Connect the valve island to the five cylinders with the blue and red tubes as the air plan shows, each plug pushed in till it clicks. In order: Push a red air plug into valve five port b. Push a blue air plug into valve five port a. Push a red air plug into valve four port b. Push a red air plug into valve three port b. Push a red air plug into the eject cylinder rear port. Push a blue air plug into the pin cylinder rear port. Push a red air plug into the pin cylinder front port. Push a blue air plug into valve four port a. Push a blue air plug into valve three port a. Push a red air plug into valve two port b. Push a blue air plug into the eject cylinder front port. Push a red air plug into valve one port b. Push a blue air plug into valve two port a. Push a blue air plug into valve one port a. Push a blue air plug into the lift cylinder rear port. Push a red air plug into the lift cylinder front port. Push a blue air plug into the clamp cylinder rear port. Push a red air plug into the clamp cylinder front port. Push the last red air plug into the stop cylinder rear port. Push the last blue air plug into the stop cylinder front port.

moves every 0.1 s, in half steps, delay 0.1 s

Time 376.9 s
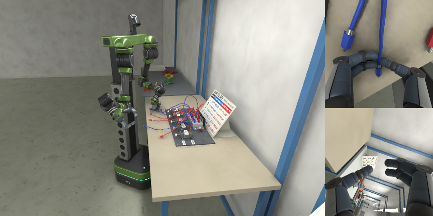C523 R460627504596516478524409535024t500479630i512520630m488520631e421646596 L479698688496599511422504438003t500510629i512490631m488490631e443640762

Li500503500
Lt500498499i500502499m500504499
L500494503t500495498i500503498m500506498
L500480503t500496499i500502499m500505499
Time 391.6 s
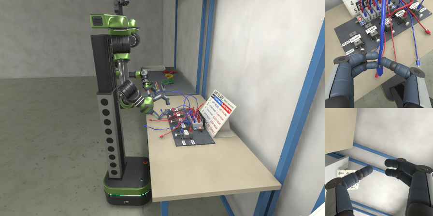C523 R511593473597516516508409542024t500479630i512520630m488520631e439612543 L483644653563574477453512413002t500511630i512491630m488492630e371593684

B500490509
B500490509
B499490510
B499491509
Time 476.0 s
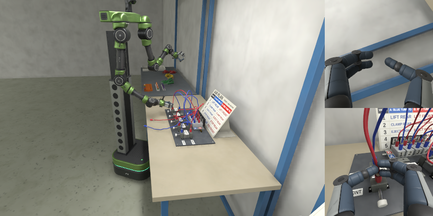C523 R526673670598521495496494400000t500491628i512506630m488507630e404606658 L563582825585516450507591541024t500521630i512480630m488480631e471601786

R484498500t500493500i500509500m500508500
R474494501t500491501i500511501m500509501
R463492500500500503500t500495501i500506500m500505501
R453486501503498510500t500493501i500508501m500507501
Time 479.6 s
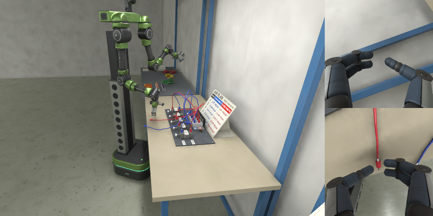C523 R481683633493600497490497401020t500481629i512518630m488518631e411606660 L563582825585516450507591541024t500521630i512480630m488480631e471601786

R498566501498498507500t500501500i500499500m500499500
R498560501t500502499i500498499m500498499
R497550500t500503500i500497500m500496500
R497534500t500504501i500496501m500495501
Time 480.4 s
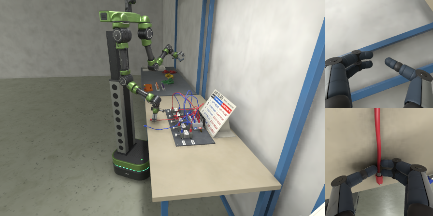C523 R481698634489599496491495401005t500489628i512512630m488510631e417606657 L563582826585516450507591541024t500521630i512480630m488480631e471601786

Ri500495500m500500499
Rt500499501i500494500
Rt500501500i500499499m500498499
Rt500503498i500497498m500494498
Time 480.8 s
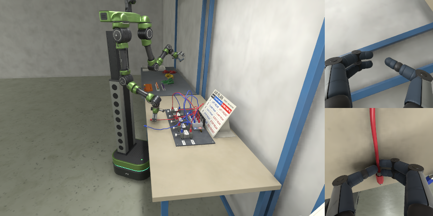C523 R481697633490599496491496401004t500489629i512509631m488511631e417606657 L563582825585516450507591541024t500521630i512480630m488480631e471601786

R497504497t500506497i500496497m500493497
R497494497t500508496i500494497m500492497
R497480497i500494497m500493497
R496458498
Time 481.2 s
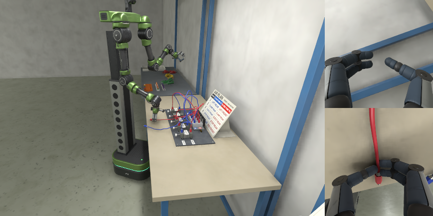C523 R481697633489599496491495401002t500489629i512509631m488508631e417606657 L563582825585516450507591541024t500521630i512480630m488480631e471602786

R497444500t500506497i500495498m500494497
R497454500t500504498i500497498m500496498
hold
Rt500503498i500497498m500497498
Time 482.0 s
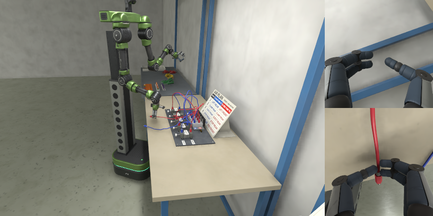C523 R481689633489599496491495401003t500489629i512509631m488508631e414606658 L563582825585516450507591541024t500521630i512480630m488480631e471601786

R505456493496500477500t500507496m500494497
R510434497493500467500i500494497
R515422503490500461500
R523418512490500458500
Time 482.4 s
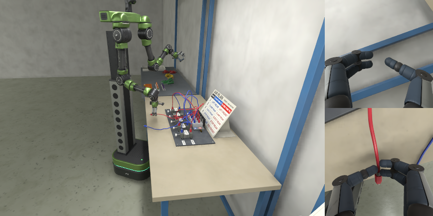C523 R483681632503600493490494401002t500489629i512509631m488508631e409606662 L563582825585516450507591541024t500521630i512480630m488480631e471601786

R528420521492500457500t500508495m500493496
R535422528492500457500t500509494i500493496m500492495
R539426533492498457500t500511493i500492495m500491495
R541430536492498457500t500512492i500490494m500490494
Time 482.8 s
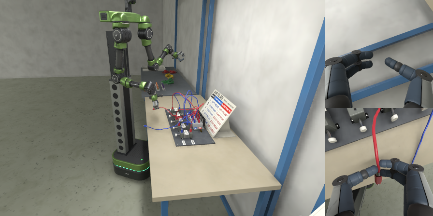C523 R489666636529595488488491401001t500490628i512509631m488508630e398604668 L563582825585516450507591541024t500521630i512480630m488480631e471601786

R544438536492498457500t500513492i500490494m500489494
R548444538493498456500t500513491i500489494
R553454534495498454500i500490494
R556468528495498454500
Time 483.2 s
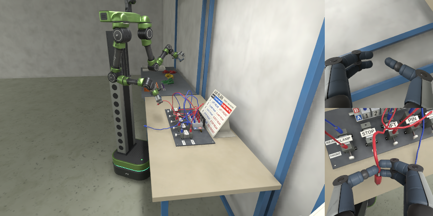C523 R499655643553583484487489401000t500491628i512508630m488508630e389602670 L563582825585516450507591541024t500521630i512480630m488480631e471601786

R561482524495496454500
R565500518495496454500
R567516511495496454500
R572530504495498454500
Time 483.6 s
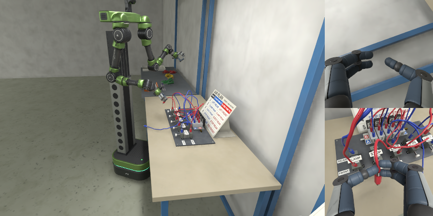C523 R511652647574565482486490402000t500491628i512508630m488508630e386601668 L563582825585516450507591541024t500521630i512480630m488480631e471601786

R574538497493500456500
R577540494492500457500
R574540494492502460500
R571538497493502464500
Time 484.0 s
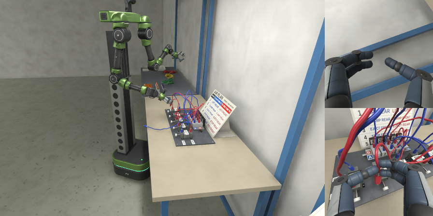C523 R525657647589542481483490402000t500491628i512508630m488508630e393603664 L563582825585516450507591541024t500521630i512480630m488480631e471601786

R567534498493502467500
R564530498494502468500
R560528496492502470500
R550522491493502474500t500512492
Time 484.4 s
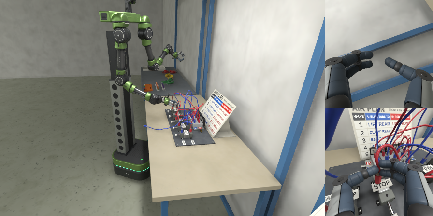C523 R538663647595522478480490403000t500491628i512508630m488507630e406606660 L563582825585516450507591541024t500521630i512480630m488480631e471601786

R539514487493502480500t500510494i500492496m500491495
R526506488495502485500t500508495i500494497m500492496
R516502488497504490500t500506497i500496498m500494497
R509500492t500503498i500498499m500496498
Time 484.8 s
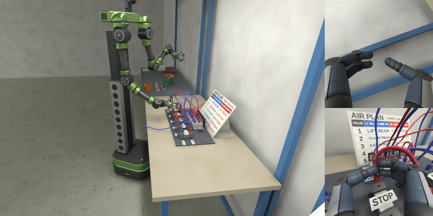C523 R545666645597509476477489403000t500490628i512508630m488507631e419606657 L563582825585516450507591541024t500521630i512480630m488480631e471601786

Rt500503499i500498499m500497498
hold
R499500498
Rm500497499
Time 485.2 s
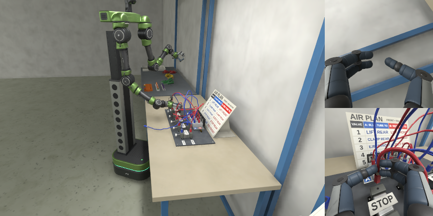C523 R546666645596508475476488404002t500489629i512509631m488507630e421606656 L563582825585516450507591541024t500521630i512480630m488480631e471601786

hold
R499498498500500497500
hold
hold
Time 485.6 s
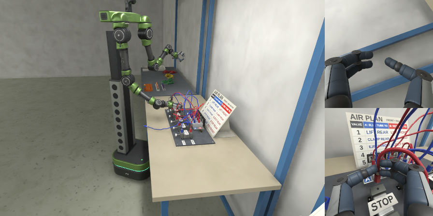C523 R546666645596507475475489404002t500489630i512509631m488507631e422606656 L563582825585516450507591541024t500521630i512480630m488480631e471601786

hold
R496510501495498512500
R496520501491498521500
R496520501492498518500
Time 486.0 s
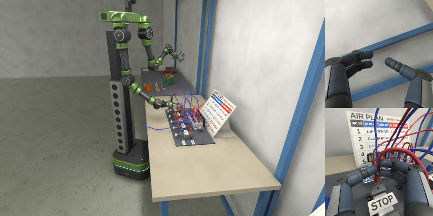C523 R546667645596510475477486404002t500489630i512509631m488507631e422606656 L563582825585516450507591541024t500521630i512480630m488480631e471601786

R499514498
R497512497
R497512497
R499512498
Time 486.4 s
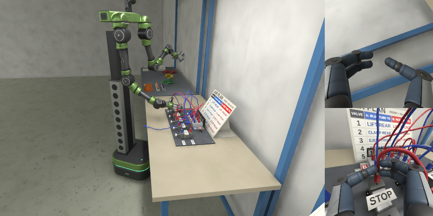C523 R546670645596515475478482404002t500489630i512509631m488507631e421606656 L563582825585516450507591541024t500521630i512480630m488480631e471601786

R497512500
R497510500
hold
hold
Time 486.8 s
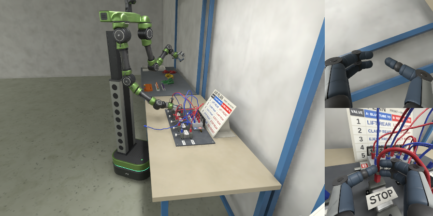C523 R546672645596515475478482404002t500489630i512509631m488507631e423606656 L563582825585516450507591541024t500521630i512480630m488480631e471601786

hold
R497508497501502502500
R497514497503502503500
R496520498
R496520498
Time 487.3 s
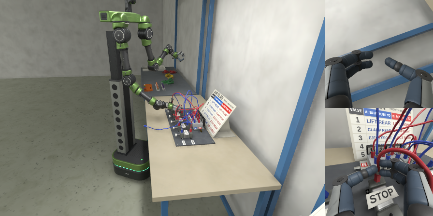C523 R546673645595516475477483404002t500489630i512509631m488508631e424606656 L563582825585516450507591541024t500521630i512480630m488480631e471601786

R494524500
R493526498501500502500
R496520498
R495518497
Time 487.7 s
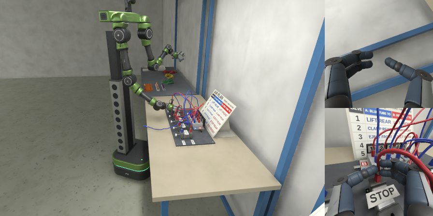C523 R546674645596515475477483404002t500489630i512509630m488508630e426606655 L562582825585516450507591541024t500521630i512480630m488480631e471601786

R496510498
R496502498
R496494498
R496490498
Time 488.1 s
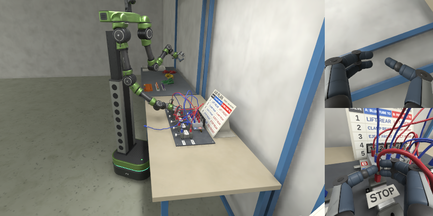C523 R546674645595516475477483404002t500489630i512509630m488508631e426606655 L563582825585516450507591541024t500521630i512480630m488480631e471602786

R496488498
hold
hold
hold
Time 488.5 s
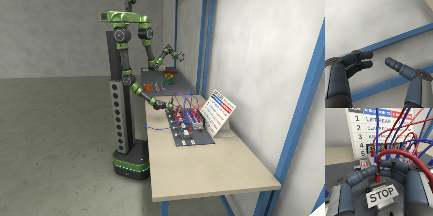C523 R546674645595517475477483404002t500489630i512509631m488507631e424606656 L563582825585516450507591541024t500521630i512480630m488480631e471602786

hold
R494496500
R490498501t500502498i500500499m500500499
R487498503t500497499i500504500m500506500
R484496503501500502500t500494499i500507500m500509500
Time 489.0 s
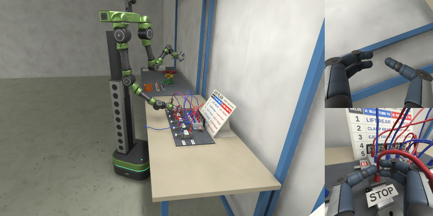C523 R546673645595516475477483404003t500489630i512510631m488507630e423606656 L563582825585516450507591541024t500521630i512480630m488480631e471601786

R475496505t500494500i500507500
R464496507t500497500i500504500
R449488512505498506500t500495500i500508500m500506500
R435482516512496514500i500507500
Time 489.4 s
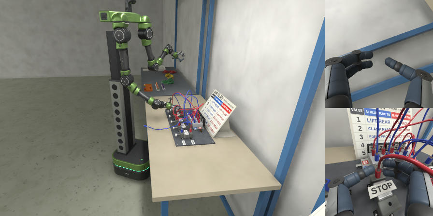C523 R541673646595517475478484404016t500483629i512516631m488516631e419606657 L563582825585516450507591541024t500521630i512480630m488480631e471601786

R425472520518494521500i500507500
R419468522521494524500i500505500
R418464518521494527500i500499500
R418460515522494531500
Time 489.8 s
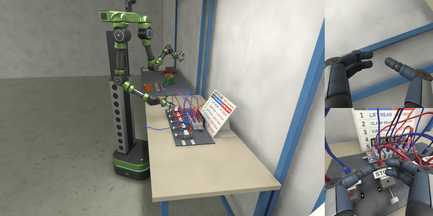C523 R528668650593532481483492402025t500479629i512523631m488520631e403605660 L563582825585516450507591541024t500521630i512480630m488480631e471601786

R421456507522496534500i500497500
R425452499520498536500
R434454485517500538500
R441456472514502541500
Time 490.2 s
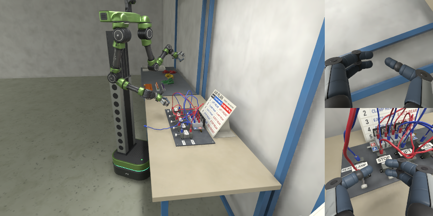C523 R514661652584553489486501401024t500479629i512520630m488520631e389602666 L563582825585516450507591541024t500521630i512480630m488480631e471601786

R450468454512504542500
R455482441511508543500
R454496431508510543500
R450504424508510543500
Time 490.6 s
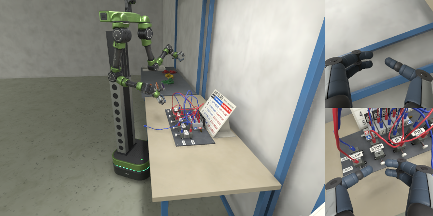C523 R505656644567573491483504402024t500479629i512520630m488520631e389601672 L563582825585516450507591541024t500521630i512480630m488480631e471601786

R445512418510512542500
R441518416510512542500
R438526416510514542500
R437532414510512542500
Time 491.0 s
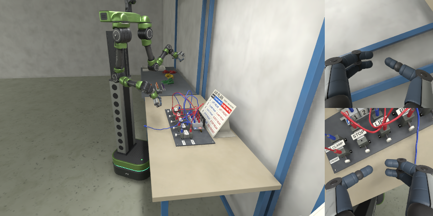C523 R494658630546588492475504403024t500479629i512520630m488520631e397603673 L563582825585516450507591541024t500521630i512480630m488480631e471601786

R437536414510512542500
R438542416510512542500
R439552420510514542500
R440560425508514540500
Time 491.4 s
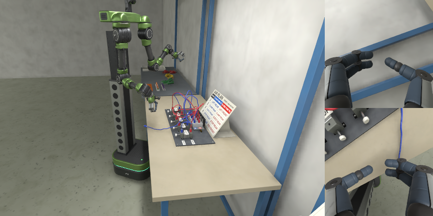C523 R482666615521598495466502406024t500479629i512520630m488520631e407605668 L563582825585516450507591541024t500521630i512480630m488480631e471601786

R444564432509512538500
R450564442507510533500
R462552456505508527500
R472540471503506519500
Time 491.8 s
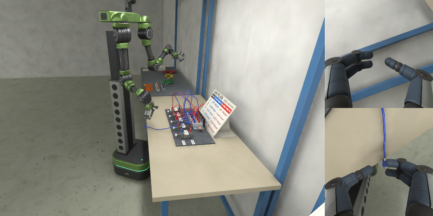C523 R472677604499600500459499409024t500479629i512520630m488520631e415606658 L563582825585516450507591541024t500521630i512480630m488480631e471601786

R483522483 L497498500
R491510492501500504500
hold
hold
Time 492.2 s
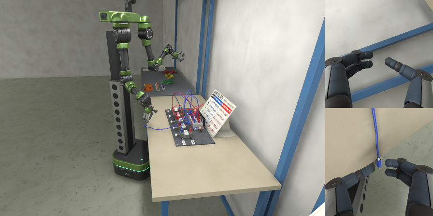C523 R469681600492600501457498410024t500479629i512520630m488520631e418606654 L563582825585516450507591541024t500521630i512480630m488480631e471601786

hold
R497522500498504501500t500504500i500496500m500496500
R497546500498506504500t500502499i500499499m500498499
R496564501500508506500t500503500i500497500m500497500
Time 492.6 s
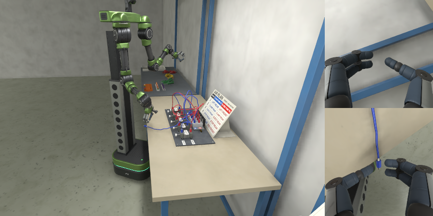C523 R469683601492600501457497410021t500481629i512519630m488518631e419606653 L563582825585516450507591541024t500521630i512480630m488480631e471601786

R496566498498506504500t500502499m500499499
R496560498500504503500t500504498i500496499m500497499
R497550500498502501500t500501500i500499500m500499500
R497534500t500502500i500499500m500498500
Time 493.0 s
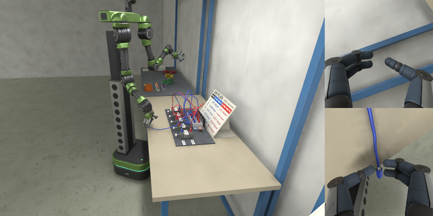C523 R469695600488599501454495411015t500484628i512516630m488516630e421606650 L563582825585516450507591541024t500521630i512480630m488480631e471601786

R498520501t500503502i500496501m500496501
R497508500
Rt500503502i500495501m500496501
Rt500503501i500495500m500495500
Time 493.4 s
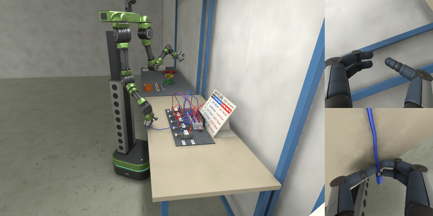C523 R469698601489599500453495412008t500488628i512513631m488513631e422606649 L563582825585516450507591541024t500521630i512480630m488480631e471601786

Rt500503501i500495500m500495500
Rt500504501i500495500m500499500
Rt500499501i500495500
Ri500494499
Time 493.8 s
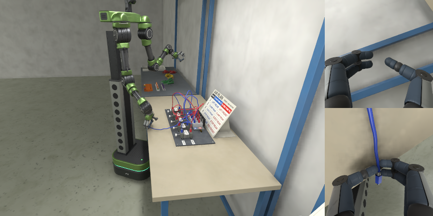C523 R469698601489599500453495412003t500490629i512509631m488511632e422606649 L563582825585516450507591541024t500521630i512480630m488480631e471601786

R497504500i500494499
R497494500i500494500
R496480501t500502499i500498498m500497498
R497458503t500506497i500496497m500494497
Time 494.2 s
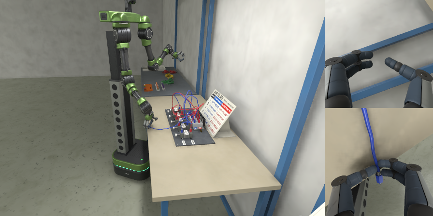C523 R469697600489599500453495412004t500487630i512506632m488511631e422606649 L563582825585516450507591541024t500521630i512480630m488480631e471601786

R498444501
R498454501t500504499i500497498m500497499
R497476500t500504499m500497499
hold
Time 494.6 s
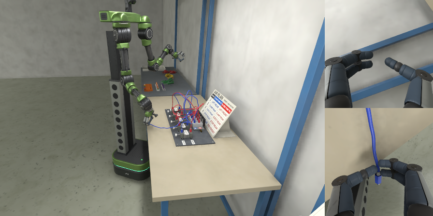C523 R469689601489599500453495412003t500489629i512507631m488509631e420606652 L563582825585516450507591541024t500521630i512480630m488480631e471601786

hold
hold
hold
R499494498
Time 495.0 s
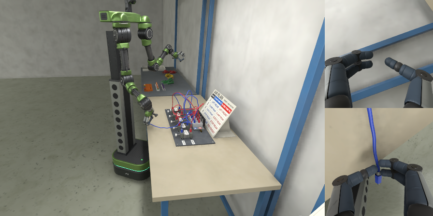C523 R469689600488599500453495412003t500489630i512507632m488510631e420606652 L563582825585516450507591541024t500521630i512480630m488480631e471601786

R502468496496498493500t500505497i500494497m500495498
R507436496494496484500t500507496i500493496m500494497
R518406503489494475500
R529390512485492471500t500508495m500494496
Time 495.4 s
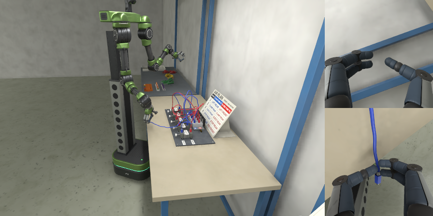C523 R470682600494600498454495411002t500489629i512507631m488509631e418606654 L563582825585516450507591541024t500521630i512480630m488480631e471601786

R543386526484492469500t500509494i500492495m500493496
R554390538484492466500t500510493i500491494m500492495
R562400550484490463500t500511493i500489494m500491495
R569412559483490462500t500513492i500489493m500490494
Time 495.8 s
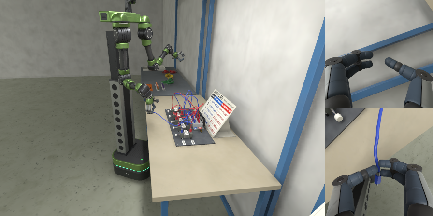C523 R479662605514598488458495410001t500490629i512507631m488509630e412606663 L563582825585516450507591541024t500521630i512480630m488480631e471601786

R573428569483490462500t500514491i500488493m500489494
R577446577483490459500
R573468585485488458500
R570484590486488456500
